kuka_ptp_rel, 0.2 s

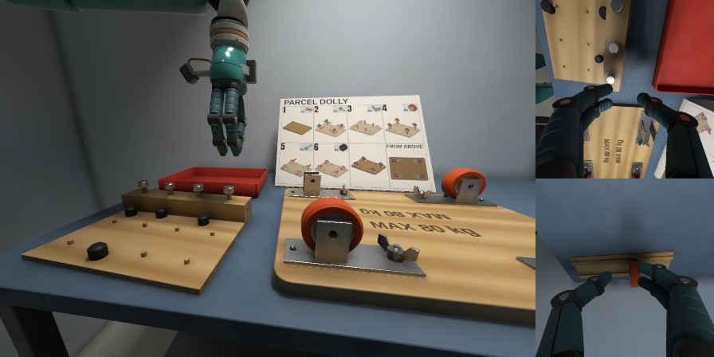R joints 91 100 -71 78 84 -87 3, 479 -641 112, 0 -33 -94, 100 -2 0, 36, tips 0 -27 146, 12 26 147, -12 26 147. L joints 113 57 -70 98 -81 96 68, 509 115 134, 0 1 -100, 100 1 0, 34, tips 0 26 146, 12 -25 147, -12 -25 147. Torso joints 401. Base. Camera 191 12 157, 96 12 -25, 13 -99 0

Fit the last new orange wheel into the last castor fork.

R: PTP_REL {A1 -0.30, A2 -3.73, A3 0.19, A4 -10.29, A5 -2.53, A6 1.42, A7 -6.65}
R: GRIP(35.7)
L: PTP_REL {A1 -0.02, A2 0.08, A3 0.02, A4 0.09, A5 0.01, A6 -0.02, A7 0.01}
L: GRIP(34.1)
